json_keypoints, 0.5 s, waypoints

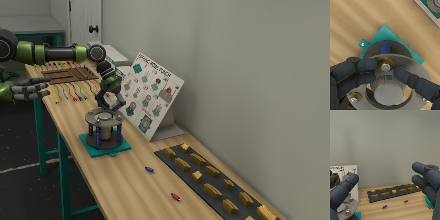R 331 -176 359, 95 -26 17, -28 -96 9, 86, tips 0 -52 146, 12 51 146, -12 51 147. L 621 19 132, -1 0 -100, 57 -82 0, 24, tips 0 21 129, 12 -20 131, -12 -20 130. Base. Camera 148 -1189 783, 47 77 -44, 87 -48 9
{"right": {"points": [217.3, -145.2, 338.2, 346.0, -125.6, 354.0, 316.9, -226.6, 363.9], "thumb": [0.0, -51.8, 145.5], "index": [11.5, 50.6, 146.4], "middle": [-11.5, 51.1, 146.7]}, "left": {"points": [621.4, 18.9, 251.7, 633.1, 1.1, 131.6, 608.2, 36.9, 131.8], "thumb": [0.0, 20.8, 129.4], "index": [11.5, -19.9, 130.6], "middle": [-11.5, -20.0, 130.4]}, "base": [0.0, 0.0, 0.000]}

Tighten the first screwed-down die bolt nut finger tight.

{"right": {"points": [217.5, -145.2, 338.1, 346.2, -125.4, 354.0, 317.0, -226.8, 363.7], "thumb": [0.0, -52.0, 145.5], "index": [11.5, 51.0, 146.4], "middle": [-11.5, 51.1, 146.1]}, "left": {"points": [622.0, 16.2, 252.5, 640.8, 5.4, 132.5, 603.2, 27.5, 132.5], "thumb": [0.0, 20.7, 129.5], "index": [11.5, -20.5, 130.4], "middle": [-11.5, -19.3, 130.4]}, "base": [0.0, 0.1, 0.000]}
